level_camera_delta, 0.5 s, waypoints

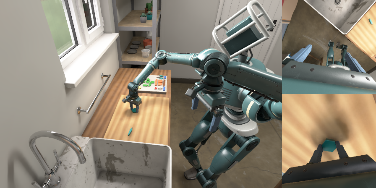R -73 859 998, 0 100 0, -82 0 58, 43. L 217 436 461, 0 100 0, -27 0 96, 110. Base. Camera 887, -2 58 81, 100 3 0

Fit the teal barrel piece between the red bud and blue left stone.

R502483502500502500490 L500500500500500500500 B500500500
